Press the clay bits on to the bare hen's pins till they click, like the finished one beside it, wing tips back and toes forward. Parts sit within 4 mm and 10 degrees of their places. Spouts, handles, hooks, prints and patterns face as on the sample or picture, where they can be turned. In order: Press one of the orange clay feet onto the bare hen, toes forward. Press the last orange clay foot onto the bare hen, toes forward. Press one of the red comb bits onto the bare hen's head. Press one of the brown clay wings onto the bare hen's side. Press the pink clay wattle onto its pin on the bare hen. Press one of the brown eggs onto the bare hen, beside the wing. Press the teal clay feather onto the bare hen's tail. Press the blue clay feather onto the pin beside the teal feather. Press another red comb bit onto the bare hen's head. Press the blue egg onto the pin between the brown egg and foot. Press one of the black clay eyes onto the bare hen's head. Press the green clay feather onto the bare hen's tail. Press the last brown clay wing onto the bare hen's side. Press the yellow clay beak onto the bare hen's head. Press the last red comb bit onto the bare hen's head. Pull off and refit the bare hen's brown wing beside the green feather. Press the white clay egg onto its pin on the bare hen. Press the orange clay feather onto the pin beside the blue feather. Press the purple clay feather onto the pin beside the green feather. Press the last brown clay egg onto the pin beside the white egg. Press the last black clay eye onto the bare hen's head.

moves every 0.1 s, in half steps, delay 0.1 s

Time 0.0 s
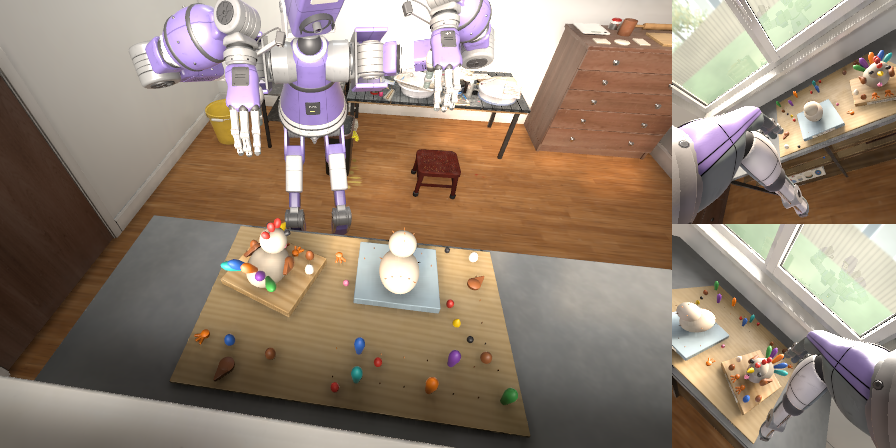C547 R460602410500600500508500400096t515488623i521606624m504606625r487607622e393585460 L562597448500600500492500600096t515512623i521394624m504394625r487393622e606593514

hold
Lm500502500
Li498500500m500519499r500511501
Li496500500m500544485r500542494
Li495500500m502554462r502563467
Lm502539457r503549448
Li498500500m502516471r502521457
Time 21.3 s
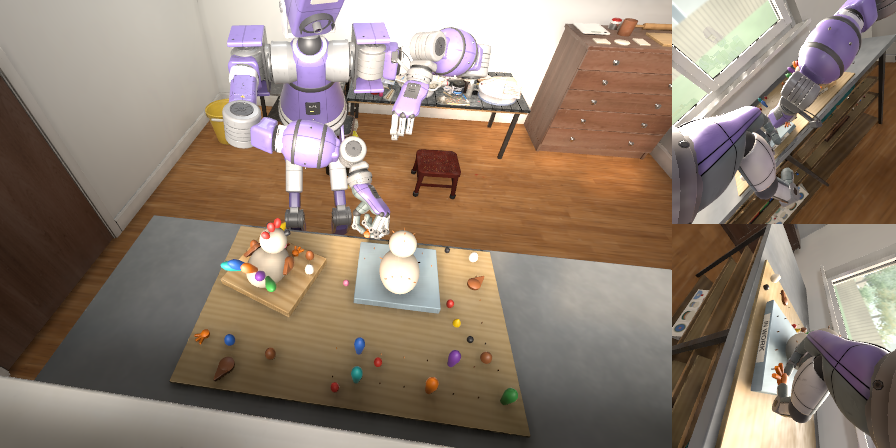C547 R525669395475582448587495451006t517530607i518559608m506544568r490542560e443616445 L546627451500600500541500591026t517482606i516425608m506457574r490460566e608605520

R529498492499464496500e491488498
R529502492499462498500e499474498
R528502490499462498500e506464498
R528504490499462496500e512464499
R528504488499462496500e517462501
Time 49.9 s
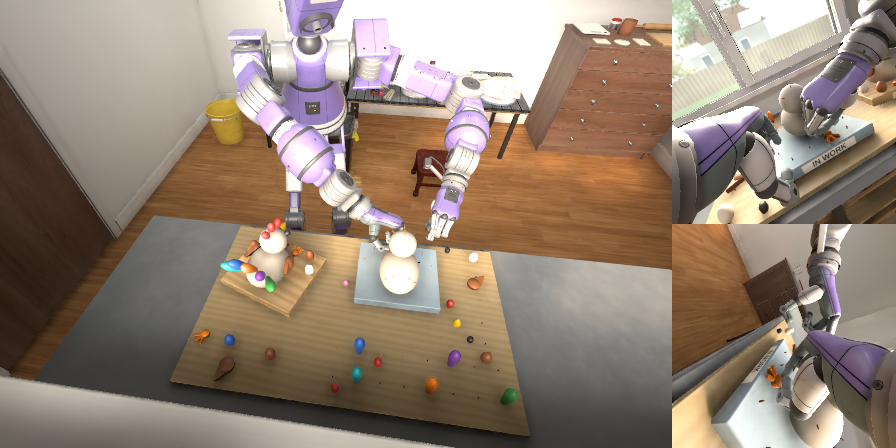C547 R540673387520584450598483511000t517541604i520551605m507545564r490543557e457602447 L562668395471590467523540589026t517482606i516425608m506457574r490460566e602624503

hold
R500532500
R500534500
R500536500m500500499
hold
hold
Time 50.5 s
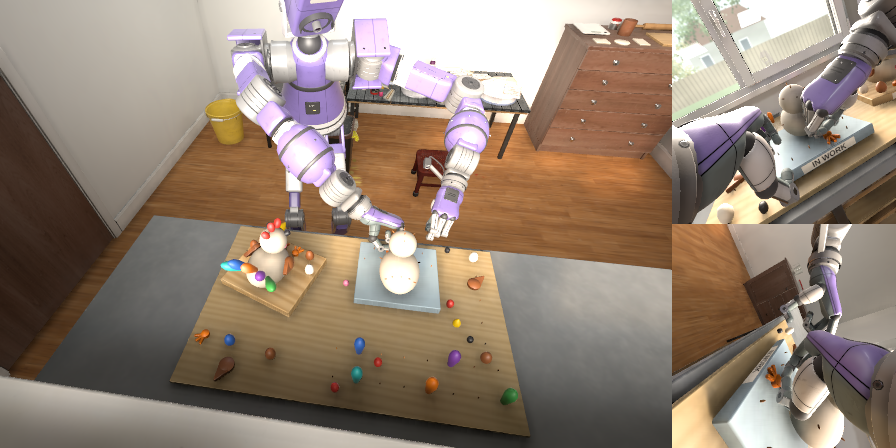C547 R539674387520584450598483511000t517541604i520551605m507545563r490543556e457602447 L562668395471590467523540589026t517482606i516425608m506457574r490460566e602624503

R501514502t502512495i502489495m500500501
R499494504t501503499i500498499m499500504r500498504
R500482513t501492502i499509502m499499508r500497507
R500466523t501488503i498514502m500499509r500499505
R496446535r500500506
R488428537t500495500m500499503r500499504
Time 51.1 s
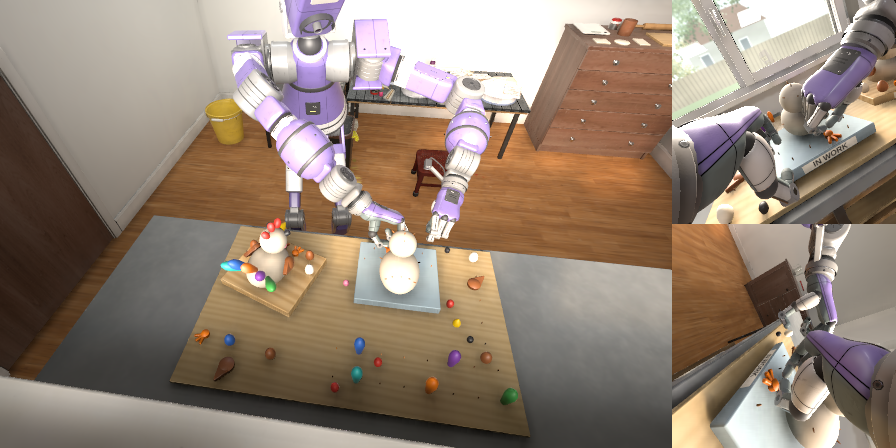C547 R539669390520585451598484512005t518532607i518562608m506544572r490541562e454593448 L563668395471590467523540589026t517482606i516425608m506457574r490460566e602624503

R470422519i500501500m500500502r500499503
R458428498500500500500
R459452487
R469476488
R483494492
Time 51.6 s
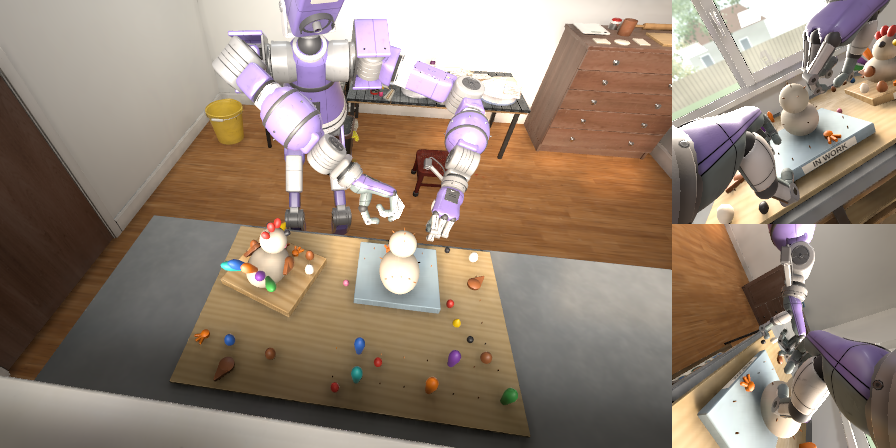C547 R532653393520584450598483512009t518529606i518565608m507543574r490540566e447580450 L562668395471590467523540589026t517482606i516425608m506457574r490460566e602624503

R494498495
hold
hold
hold
R500490500e503488503 L500490500e498500501
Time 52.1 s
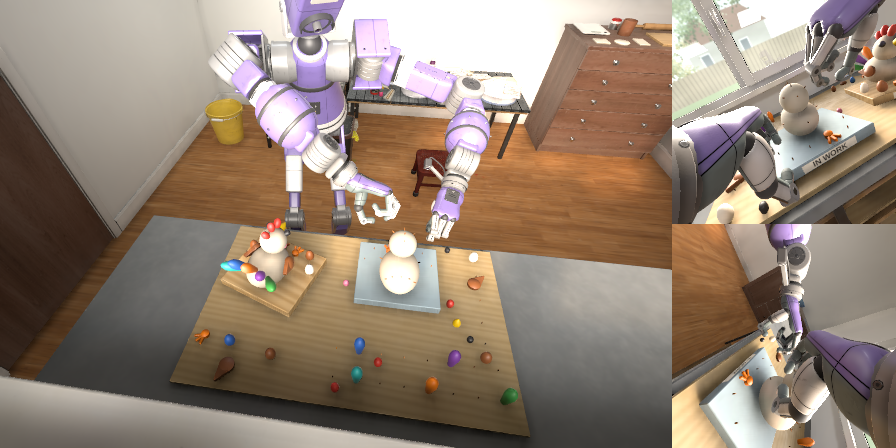C547 R530652392520584450598484512009t518529606i518565608m507544574r490540566e445580450 L563668395471590467523540589026t517482606i516425608m506457574r490460566e602624503

R500472500e506472507 L500472500e495500504
R500454500498500501500e507456508 L500454500e492496507
R500446500e505450511 L500446500e489490505
R500440500e506446513 L499438498498500501500e489482505
R500444500e505450511 L499446498e490480503
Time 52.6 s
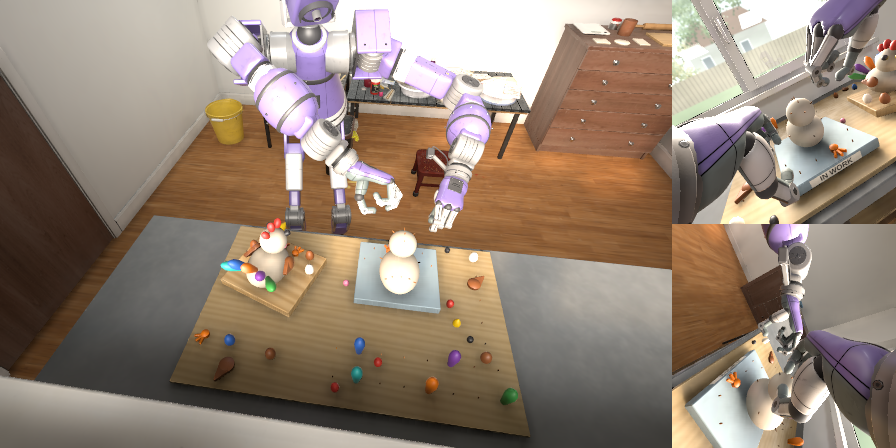C547 R530642391520584450598484512009t518529606i518565608m507544574r490540566e446572452 L563658395471590467522540589026t517482606i516425608m506457574r490460566e601623504

R500456500500500500500e505458509 L500456500e490480503
R500460500e504462507 L500460500e488480501
R500460500e506462507 L500460500e486480502
R500462500e506464507 L500462500e484482501
R500480500e507476502 L501480502502500499500e480488502
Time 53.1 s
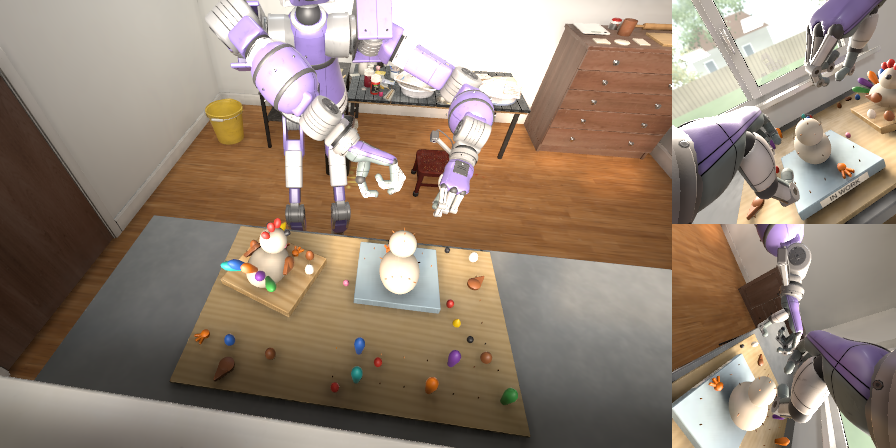C547 R530630391520584449598484512009t518529606i518565608m507544574r490540566e448560454 L563646395471589466522541588026t517482606i516425608m506457574r490460566e598618504

R500496500502500499500 L501496502e482504501
L500506500502500499500
L498508501
hold
hold
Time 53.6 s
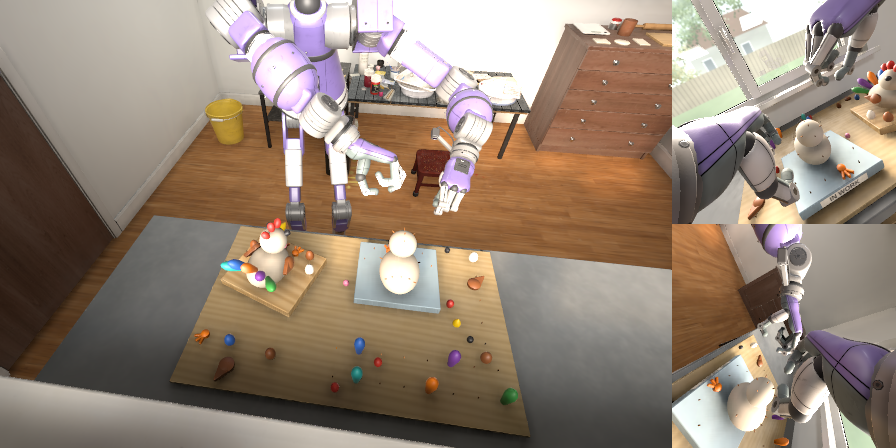C547 R530629391520584450598484512009t518529606i518565608m507544574r490540566e448558454 L563645395471590467523540589026t517482606i516425608m506457574r490460566e595618504

hold
R500500500 B503502499
B509507496
B516513493
B522518491
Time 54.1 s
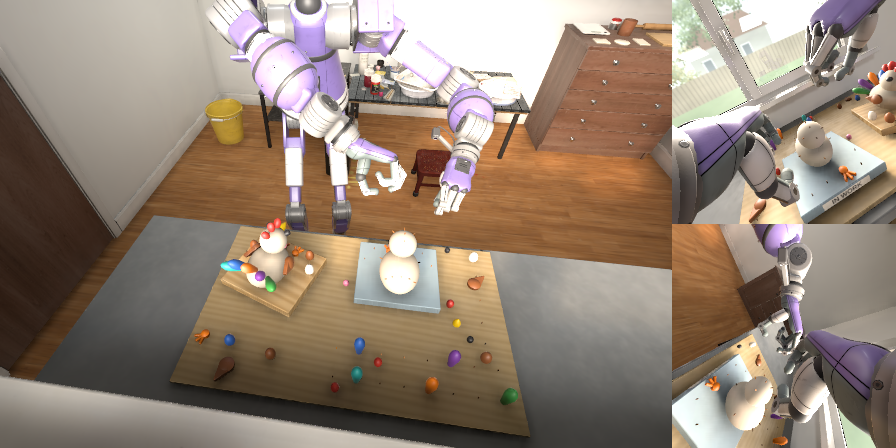C547 R530628390520584450598483511009t518529606i518565608m507544574r490540566e449557453 L563644393471590467523540589026t517482606i516425608m506457574r490460566e596617503

B528522489
B533526486
B538530484
B542532483
B546535482
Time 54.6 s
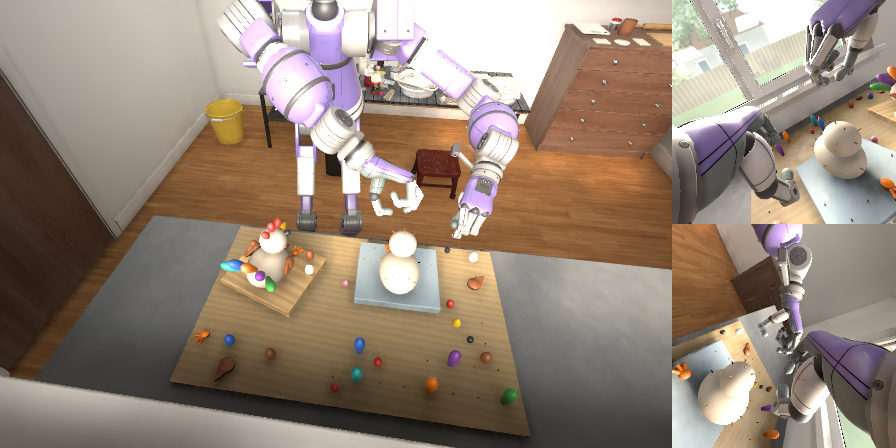C547 R537629372517584449598484506009t518529606i518565608m507544574r490540566e458557441 L570644374469590469527540588026t517482606i516425608m506457574r490460566e606617484

B549537480
B549538479
B550539479
B549538480
B548537480
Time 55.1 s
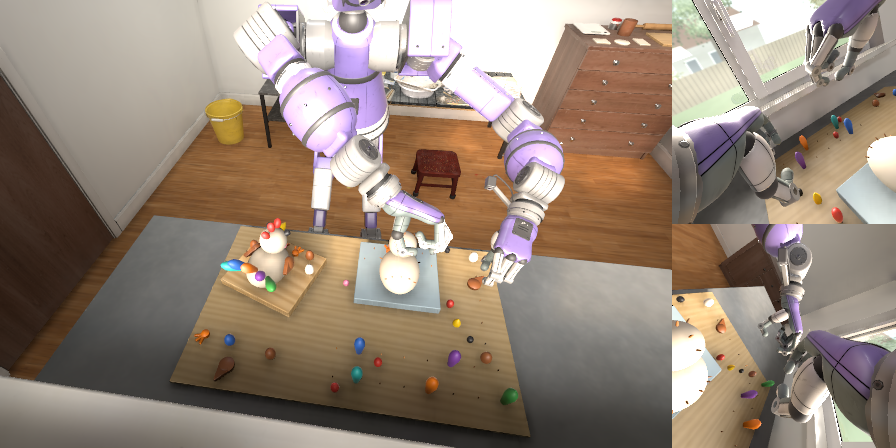C547 R545629345514584448599484499009t518529606i518565608m507544574r490540566e471557419 L578645344467590471534540585026t517482606i516425608m506457574r490460566e622617452

B546535481
B542533483
B538530484
B534527485
B528522488
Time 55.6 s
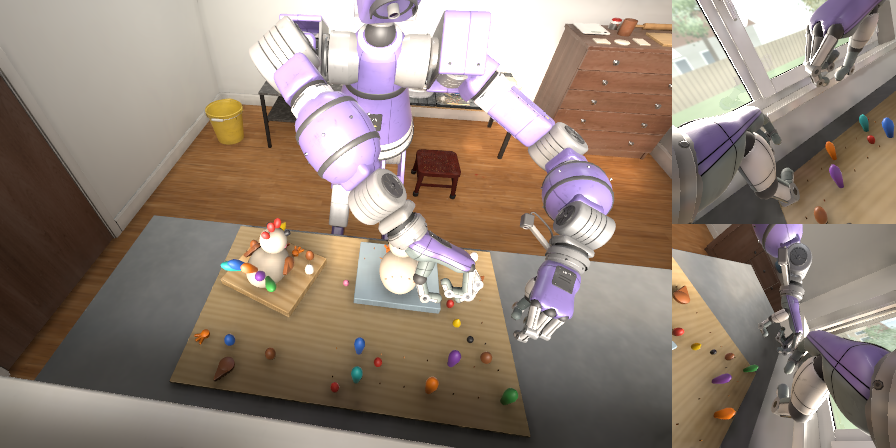C547 R551629320510584447598484493009t518529606i518565608m507544574r490540566e481557399 L583645317465590473539540583026t517482606i516425608m506457574r490460566e634617421

B523518491
B517513493
B510508496
hold
hold
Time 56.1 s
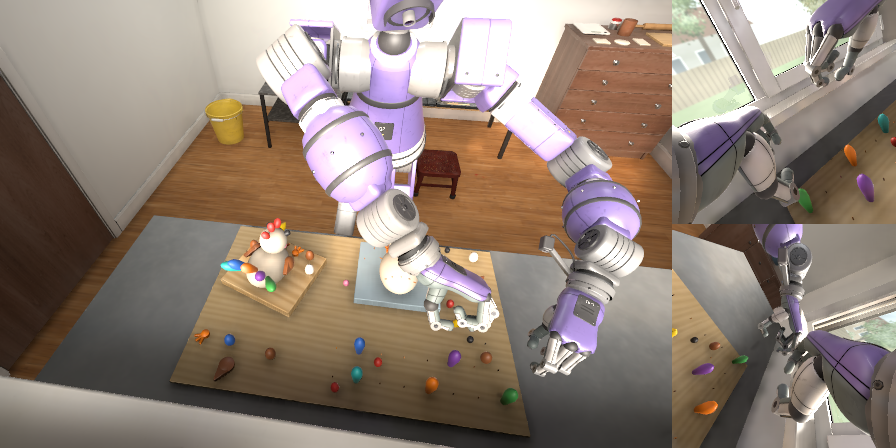C547 R553629309509584447598484491009t518529606i518565608m507544574r490540566e486557388 L585645305465590474541540582026t517482606i516425608m506457574r490460566e640617406

hold
hold
hold
hold
hold
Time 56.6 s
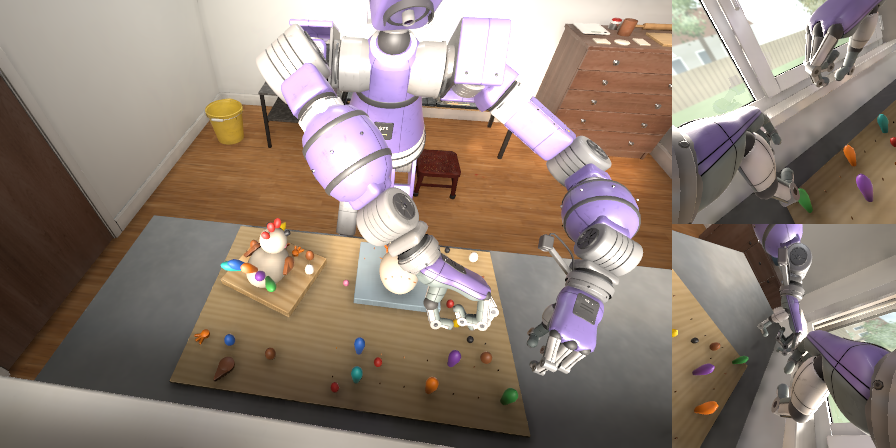C547 R553629310509584447598484491009t518529606i518565608m507544574r490540566e486557389 L585645306465590474541540582026t517482606i516425608m506457574r490460566e640617406

R484496501501506498500t500499500i500501500
R465494500505514496500t499493501i499507500
R443492498507524494500t499489501i499510499
R427490499510532493500t499491501
R418490499512536492500t499496500i499504500
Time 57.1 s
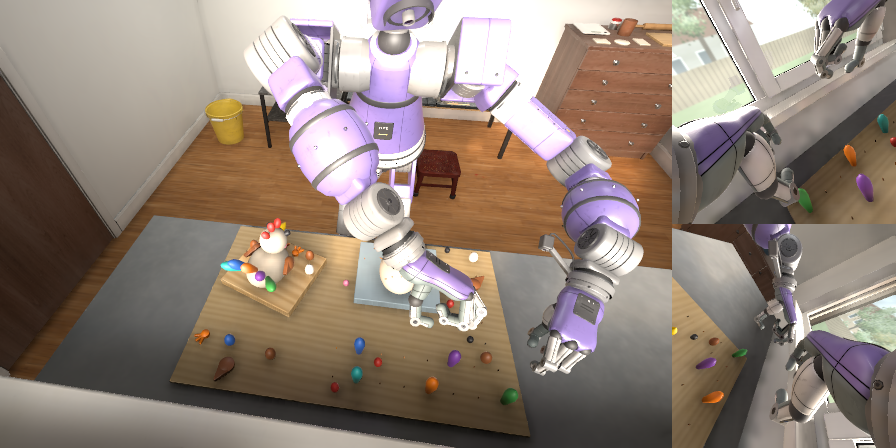C547 R544628310505586449596481478022t517521607i517573607m507544574r490540566e481555390 L585645306465590474541540582026t517482606i516425608m506457574r490460566e640617406

R416488500512536492500
R416490500510536491500t500500499
R420490498510536491500
R439492497508528493500
R465494500506516498500
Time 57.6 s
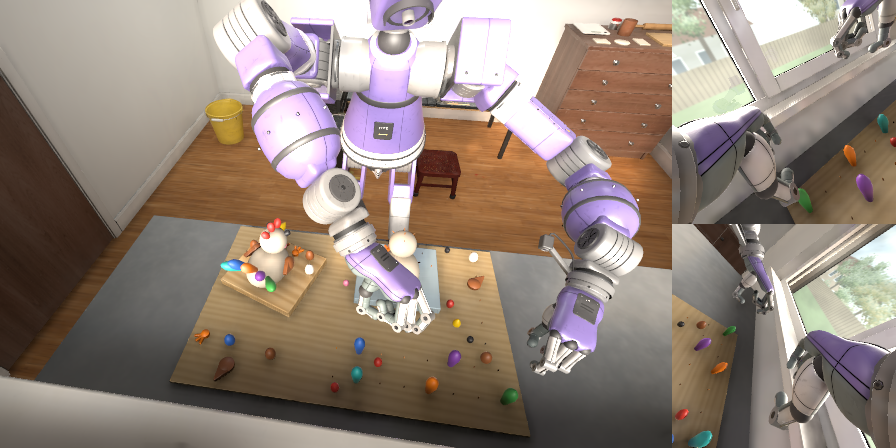C547 R523625310498590457582477447025t516519606i516575608m507544574r490540566e470549395 L585644306465590474541540582026t517482606i516425608m506457574r490460566e640617406

R477496499504510499500
R479496498501510498500
R475498499501510498500
R475498501504510499500e488500508
R477498500504510499500e489498505
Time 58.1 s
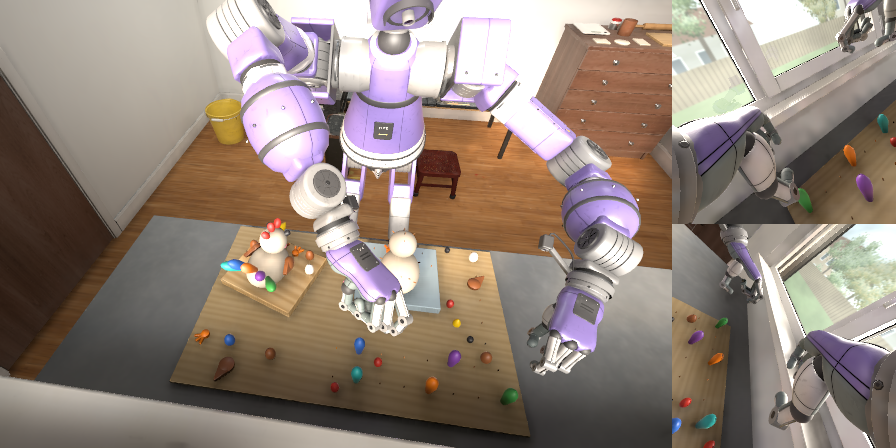C547 R516624310495592460576477439025t516519606i516575608m507544574r490540566e467546397 L585644306465590474541540582026t517482606i516425608m506457574r490460566e640617406

R460496499507518496500e476500509
R435492498510528493500e454506514
R418488497510534491500e441510518
R414490498510536491500e433520520
R414492498512536490500e435526519
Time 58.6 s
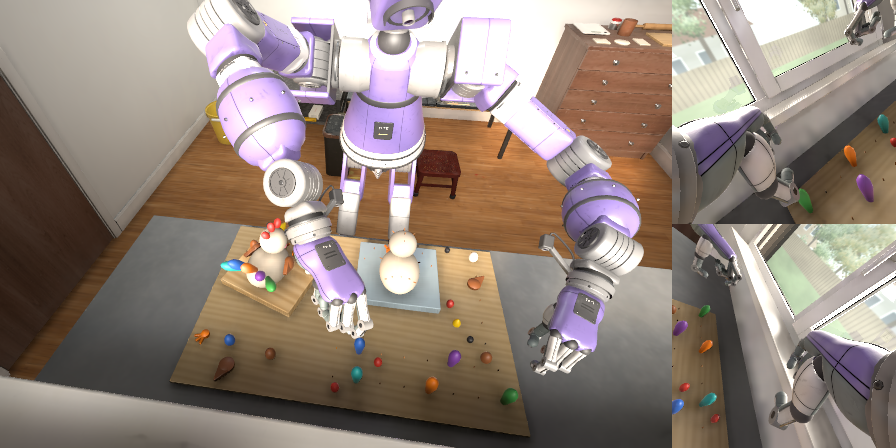C547 R501623310493594468560478423025t516519606i516575608m507544574r490540566e459547400 L585644306465590474541540582026t517482606i516425608m506457574r490460566e640617406

R414490498512536492500e437530521
R413488496510536493500e445528520
R412490497510538493500e449532519
R413488496512538490500e455534517
R414490498512536490500e462534513
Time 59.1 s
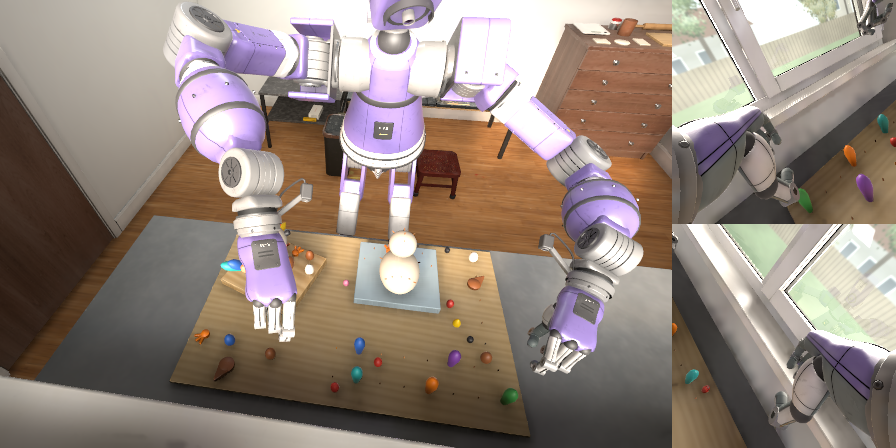C547 R479620310492598480530483406025t516519606i516575608m507544574r490540566e443554405 L585644306465590474541540582026t517482606i516425608m506457574r490460566e640617406

R416492498510536493500e470528513
R418490497510534493500e480518510
R430492498508530493500
R446494499507522494500
R465502502503518497500
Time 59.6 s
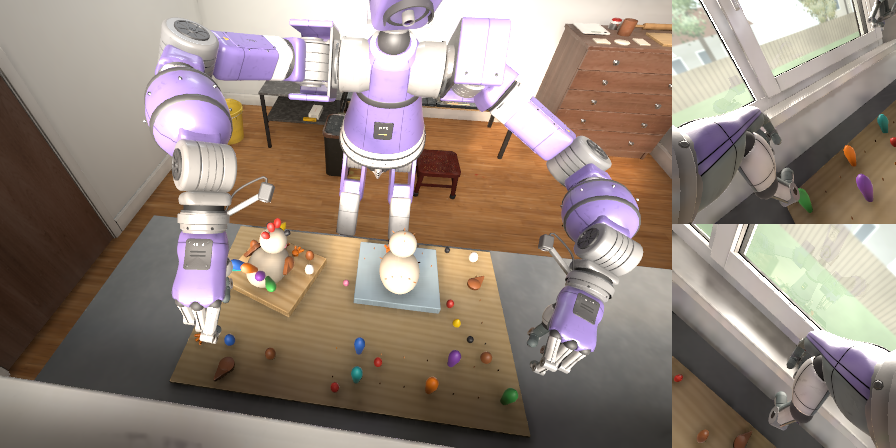C547 R459618310495599491500491400025t516519606i516575608m507544574r490540566e436560408 L585644306465590474541540582026t517482606i516425608m506457574r490460566e640617406

R481510506499518498500
R488520510498524499500e491510505
R487528512495530497500e489512505
R486534515494534495500e491510505
R486534517494536495500e492512502
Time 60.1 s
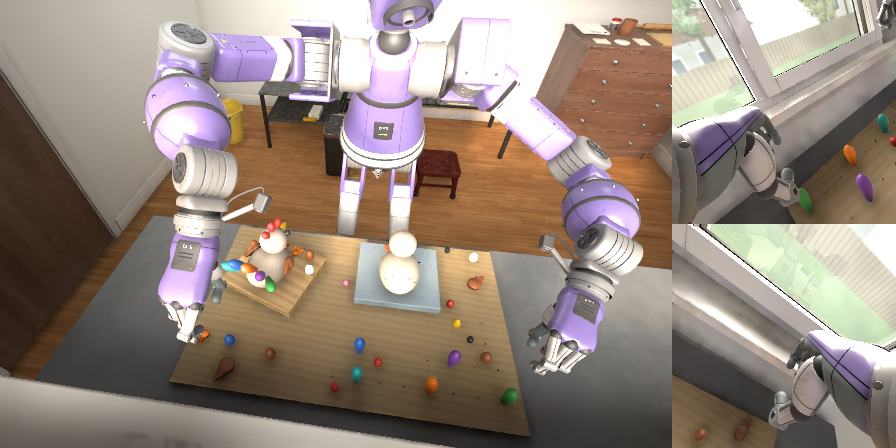C547 R454622312496599491479490403025t516519606i516575608m507544574r490540566e434562409 L585644306465590474541540582026t517482606i516425608m506457574r490460566e640617406

R486536517494538495500e491526498
R484536517494538495500
R484536517494538495500
R484530515494538495500
R484536517497538497500
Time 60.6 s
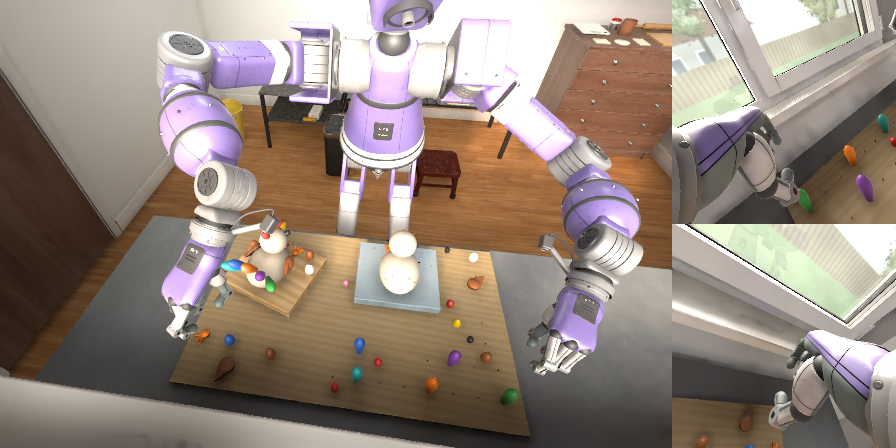C547 R450631316496599487448487415025t516519606i516575608m507544574r490540566e432566409 L585644306465590474541540582026t517482606i516425608m506457574r490460566e640618406

R484536517497538497500
R486538517496538495500
R486536515494538495500
R484536517494538495500
R486534517494538495500
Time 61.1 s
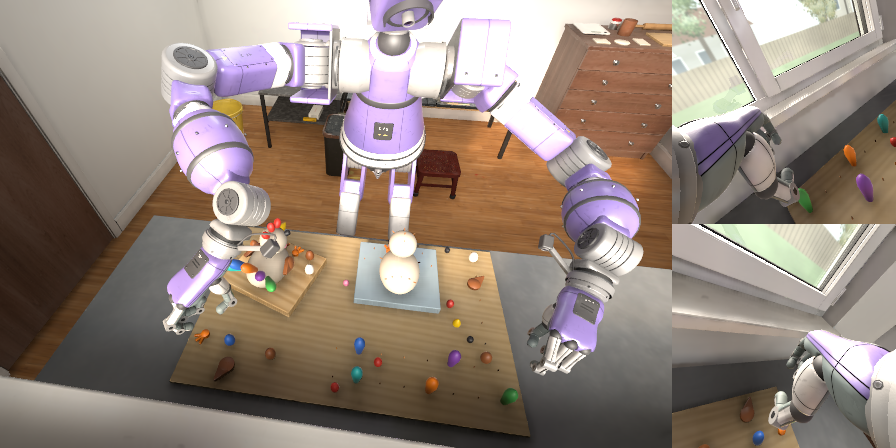C547 R446640320495599484423486438025t516519606i516575608m507544574r490540566e434570407 L585644306465590474541540582026t517482606i516425608m506457574r490460566e640618406

R486534517494538495500
R486534515497538497500
R484536515497538497500
R484536515494536495500
R484536517494538495500
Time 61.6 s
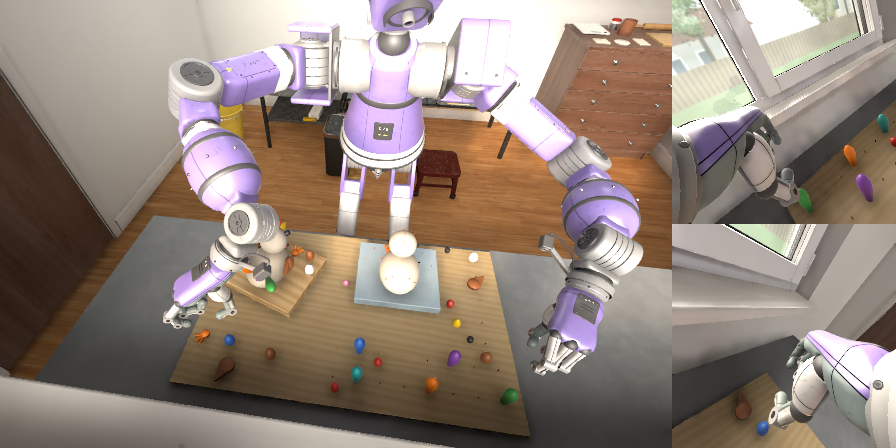C547 R442649324493598482406488468025t516519606i516575608m507544574r490540566e436576403 L585645306465590474541540582026t517482606i516425608m506457574r490460566e640618406

R484534517494538495500
R486534515494538495500
R486536515494538495500
R486536517497536497500
R486534517497536497500
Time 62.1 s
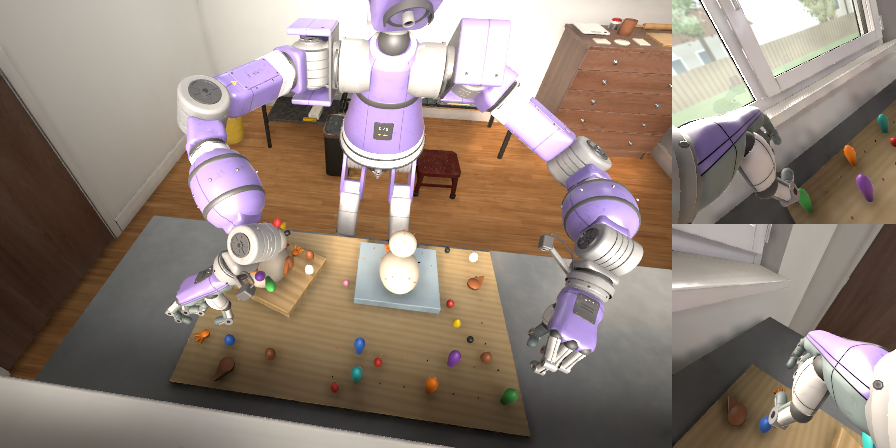C547 R438658328491597479400491501025t516519606i516575608m507544574r490540566e439582400 L585644306465590474541540582026t517482606i516425608m506457574r490460566e640618406

R487534514494536495500
R486536515494538495500
R484536515494538495500
R486536515494538495500
R487536512494536495500
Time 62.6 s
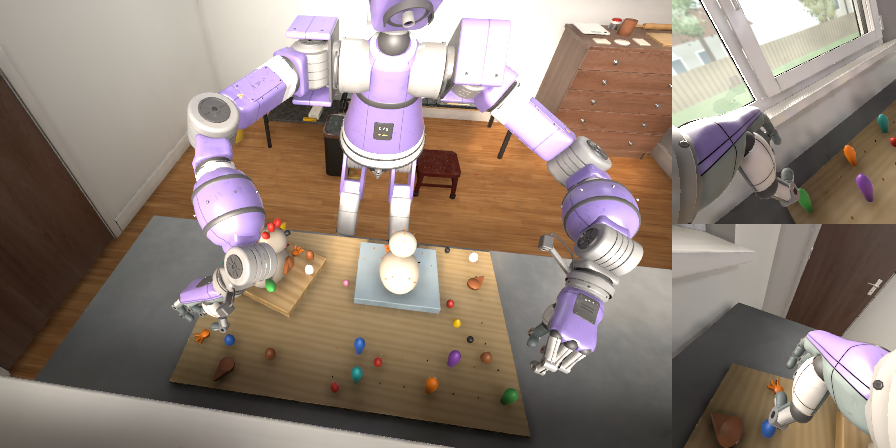C547 R435667332488597478406496534025t516519606i516575608m507544574r490540566e443589398 L585644306465590474541540582026t517482606i516425608m506457574r490460566e640618406

R487536512497536497500
R488532510497530497500
R492526507497520497500
R495518504498510499500
R499508502500504500500
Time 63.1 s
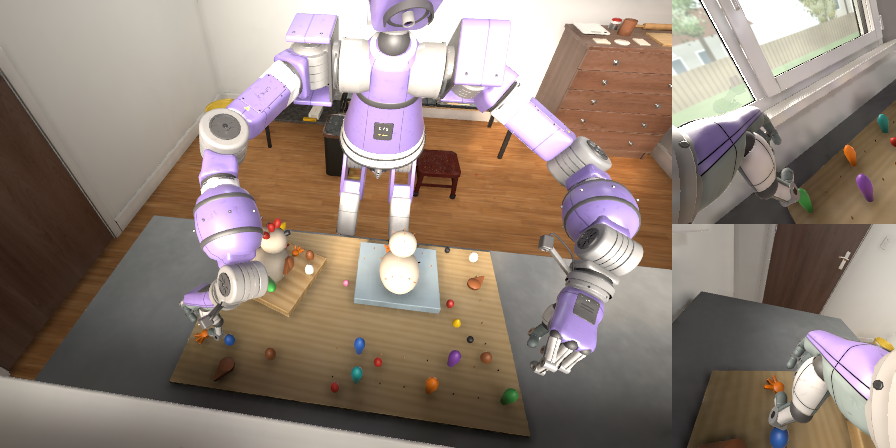C547 R432675334486597479418500557025t516519606i516575608m507544574r490540566e447597396 L585644306465590474541540582026t517482606i516425608m506457574r490460566e640618406

hold
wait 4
R499498498
hold
hold
hold
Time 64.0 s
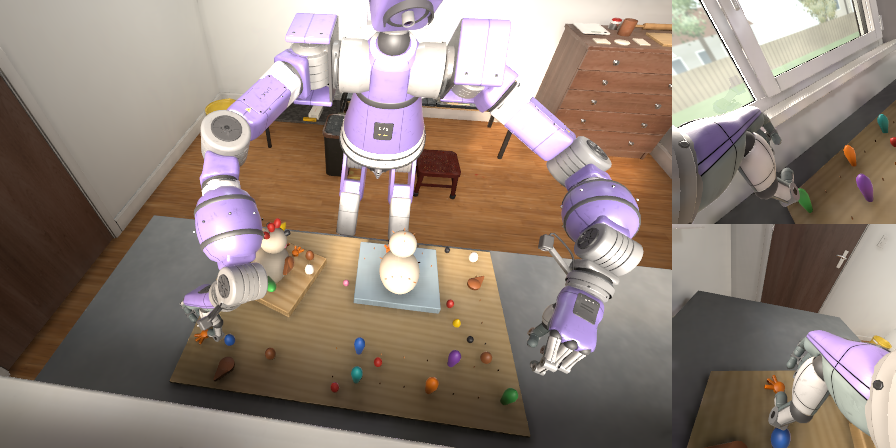C547 R431675334485597479418500557025t516519606i516575608m507544574r490540566e448597396 L585645306465590474541540582026t517482606i516425608m506457574r490460566e640618406

R498510501500504500500t500503500i500496500
R498522501500508500500t501504500i501495500
R498530501500510500500i501495500
R500532500500510500500t500502500i500495500
R500526500500508500500i501495500
R500518500500506500500t500503500i501495500
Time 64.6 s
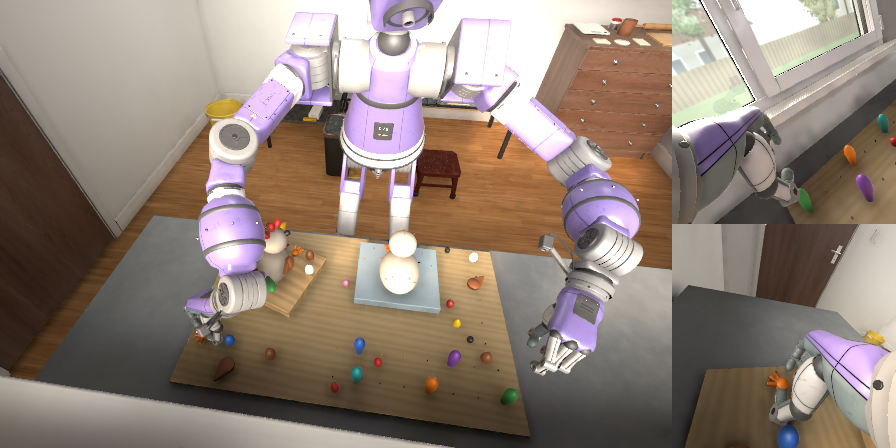C547 R431680334484597480422500562018t517523606i517569608m507544574r490540566e452602395 L585645306465590474541540582026t517482606i516425608m506457574r490460566e640618406

Rt501503500i501495500
Rt500504500i500495500
Rt500504500i500495500
Rt500504500i500495500
Rt501504500i501495500
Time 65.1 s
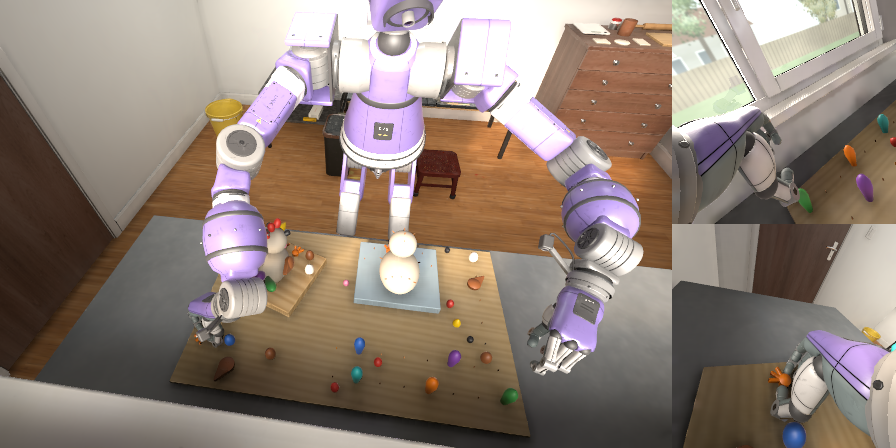C547 R431683334483597480423500564009t517527606i518561608m507544574r490540566e454604394 L585644306465590474541540582026t517482606i516425608m506457574r490460566e640618406

Rt500500499i500499500
Rt500502499i500498498m500500499r500500499
Rt500503498i500497497m500500497r500500497
Rt500504499i501495498
R500494500m500500497r500500497
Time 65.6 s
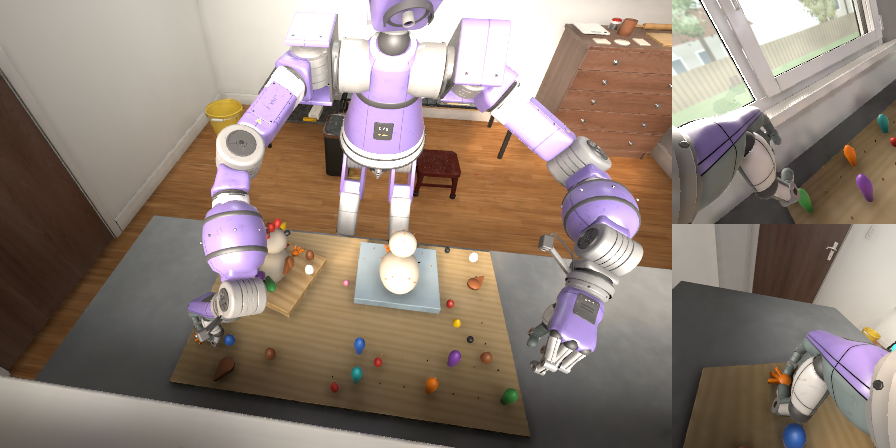C547 R431683334483597480423500564006t517530606i518559608m507544573r490540565e454604394 L585645306465590474541540582026t517482606i516425608m506457574r490460566e640618406

R502484499m500500497r500500497
R504470501498502501500m500500497
R509460502500508500500m500500497r500501497
R514448506500520500500
R523436508500530500500m500500497r500501498
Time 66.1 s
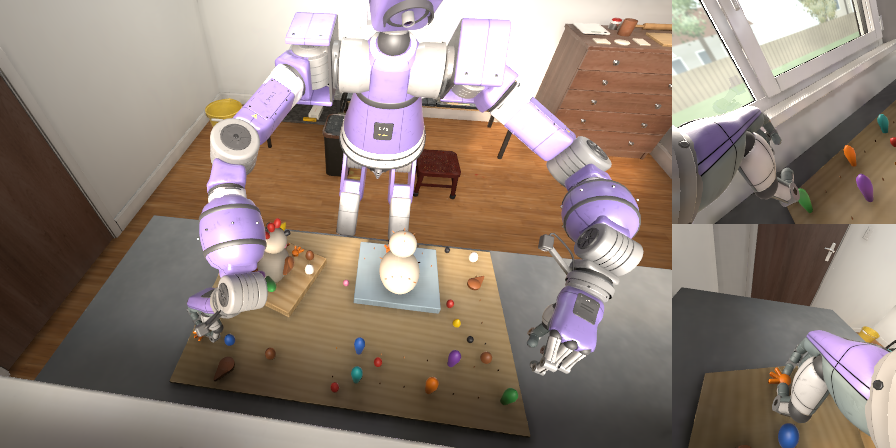C547 R432678335483596480425500566005t518531607i518559609m507544568r490540560e452600394 L585644306465590474541540582026t517482606i516425608m506457574r490460566e640618406

R528430510500536500500
R531428514502540499500m500501498r500501499
R530430518502540499500
R532430518500538500500e510464493
R533430520500538500500e512454490
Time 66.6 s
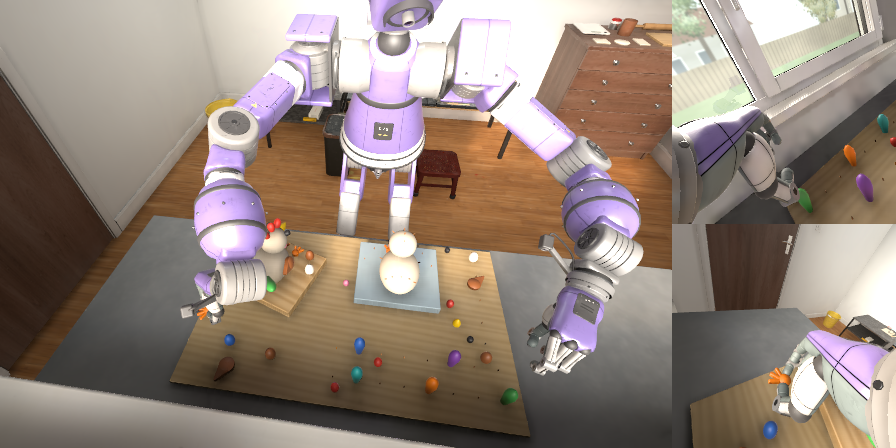C547 R438660338478597487448500586005t518531607i518559609m507545565r490542558e453593392 L585645306465590474541540582026t517482606i516425608m506457574r490460566e640618406

R535434519502538499500e516454491
R539440518502540499500e518460491
R544440514500540500500e521460492
R550448513500538500500e526464490
R555452511502540499500e533462492
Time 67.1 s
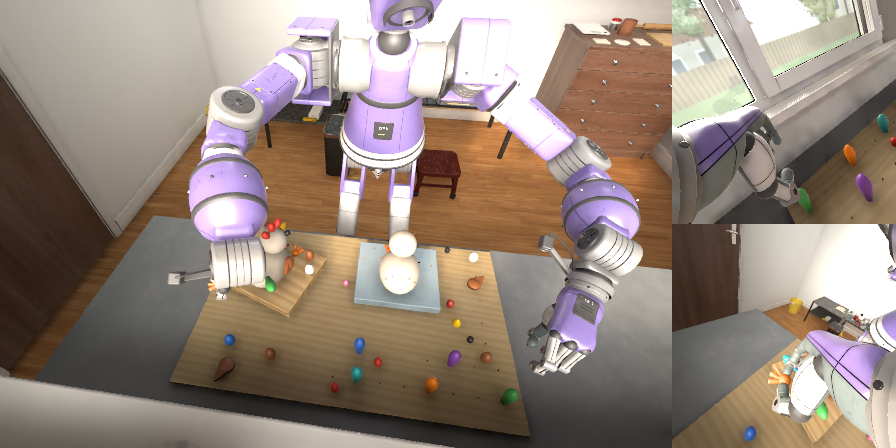C547 R448644343474596495480500598006t518531607i518559609m507545565r490542558e457582390 L585645306465590474541540582026t517482606i516425608m506457574r490460566e640618406

R559462510501540498500e536468489
R563466509499540498500e533472490
R564470506500538500500e536476494
R569482507502538499500e533490492
R572484504502538499500e531496493
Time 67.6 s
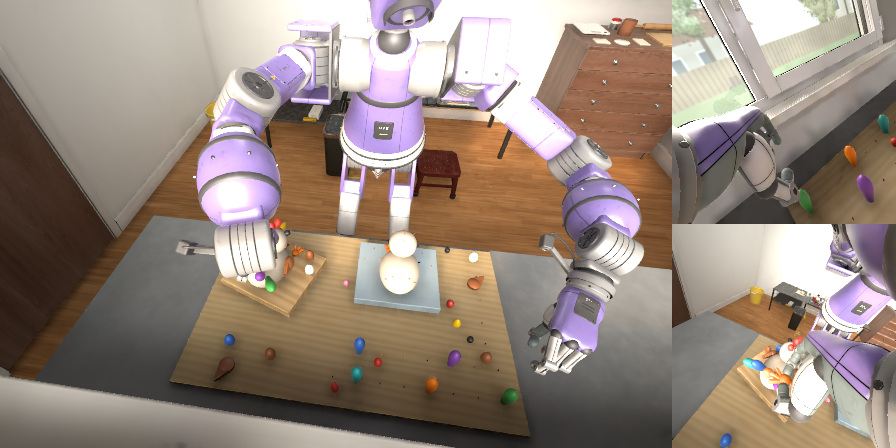C547 R463634346474596503515501599006t518531607i518559609m507545565r490542558e465574388 L585645306465590474541540582026t517482606i516425608m506457574r490460566e640617406

R570488502499538498500
R570498502499538498500
R570498502499540498500
R570504502500540500500
R569506501500538500500
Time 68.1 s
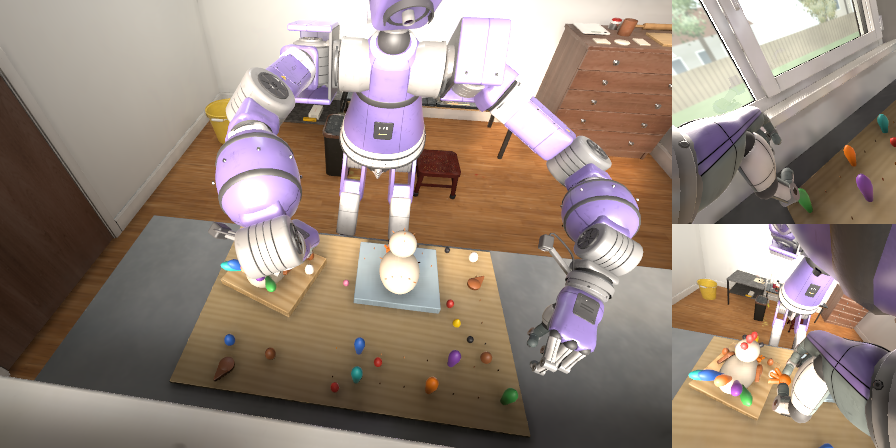C547 R481631347477597512548500588006t518531607i518559609m507545564r490542558e470573386 L585645306465590474541540582026t517482606i516425608m506457574r490460566e640617406

R569512501501538498500
R570516498501540498500
R566522497500540500500
R563528494500538500500
R560534493499538498500
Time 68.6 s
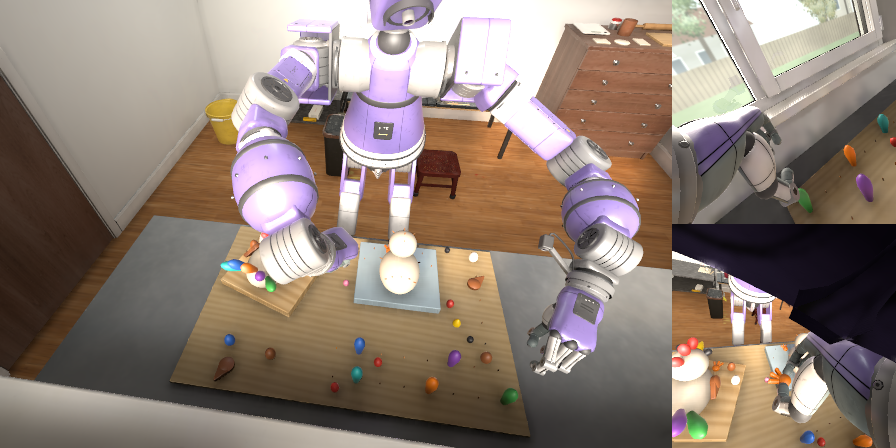C547 R499634347482596520575500567006t518531607i518559609m507545564r490542558e472575386 L585645306465590474541540582026t517482606i516425608m506457574r490460566e640617406

R556542492499538498500e493526498
R549548490498540501500e487530500
R544554487498540501500
R541558484499540498500
R537564483499538498500
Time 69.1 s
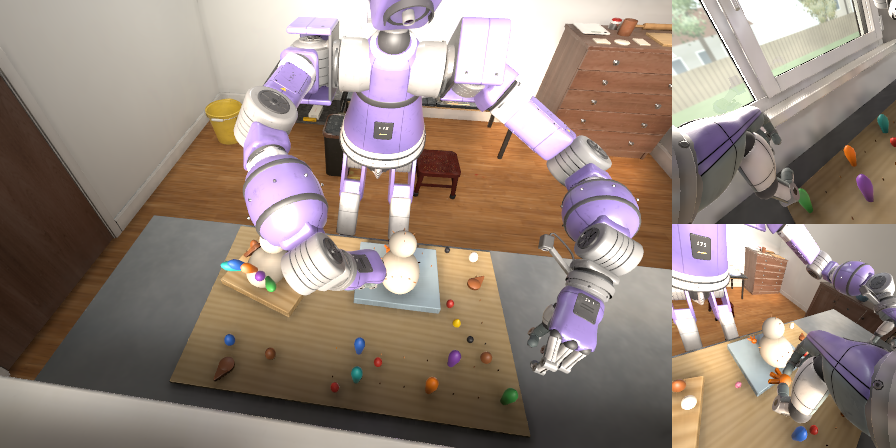C547 R513645345489596524593501537006t518531607i518559609m507545564r490542558e471581386 L585644306465590474541540582026t517482606i516425608m506457574r490460566e640617406

R532568482499538498500
R528568483498538499500
R527570484498538501500
R527572484498540501500
R526570488500538500500
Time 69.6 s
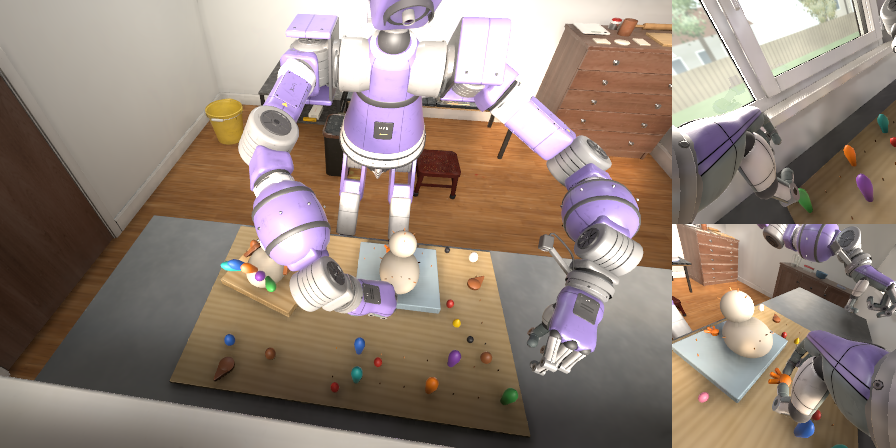C547 R522663340499596526600500504006t518531607i518559609m507545565r490542558e472591386 L585644306465590474541540582026t517482606i516425608m506457574r490460566e640617406

R521568494499536498500
R516556497498526499500
R509544502498518501500
R505524503
hold
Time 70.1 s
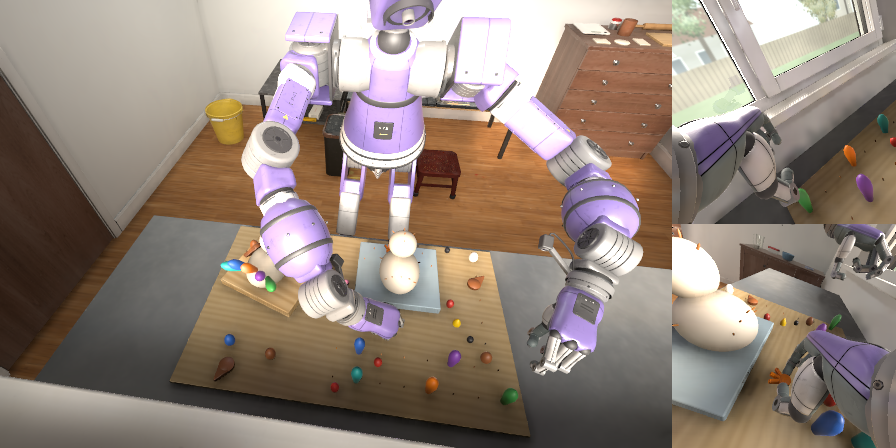C547 R528679339506597525597500477006t518531607i518559609m507545565r490542558e471599387 L585644306465590474541540582026t517482606i516425608m506457574r490460566e640617406

hold
hold
R500506500
R502512499
R502516499
R499512498
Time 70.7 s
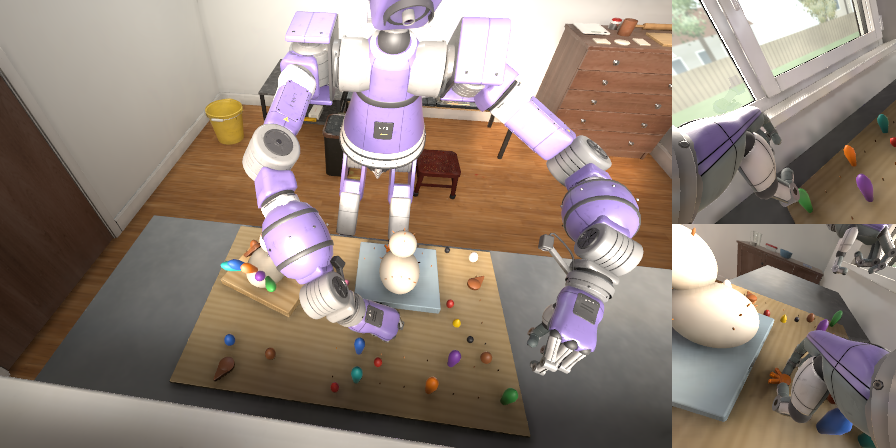C547 R528680339506597525597500477006t518531607i518559609m507545565r490542558e471600387 L585644306465590474541540582026t517482606i516425608m506457574r490460566e640617406

R500508500
Rt499501499i501494496
hold
hold
Rt500501500i501497499
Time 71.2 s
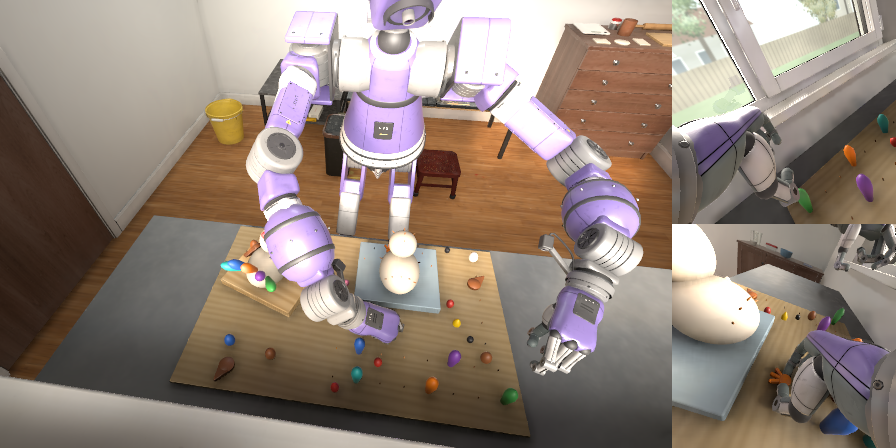C547 R528682339506597525597500477006t517531607i518559608m507545564r490542558e472602387 L585644306465590474541540582026t517482606i516425608m506457574r490460566e640617406

Ri500500501
R499498498t500499500i500501500
Rt500498499i499502499
Rt500497500i500502499
Rt500497500i500503500
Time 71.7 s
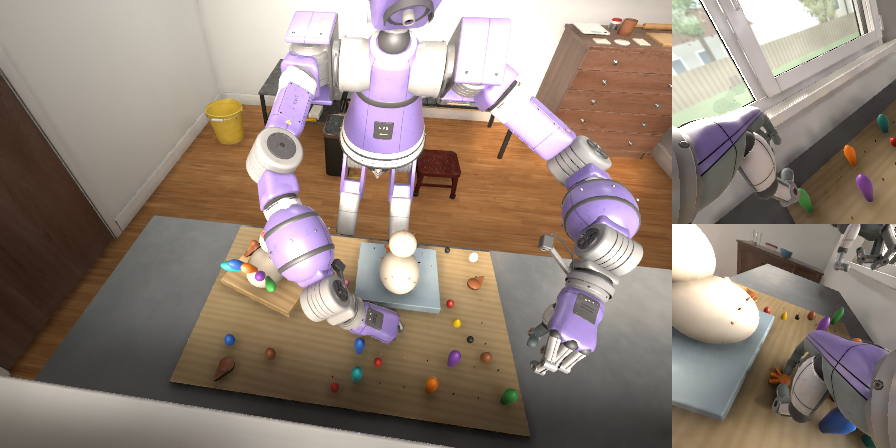C547 R528682339506597525597500477008t517530607i518561608m507545565r490542558e472601387 L585644306465590474541540582026t517482606i516425608m506457574r490460566e640617406

Rt499492500i499509500m500499504r500499503
Rt498489500i498513499m500500506r500499505
Rt499493500m500499507r500499506
Rm500500505r500499505
Ri500501500
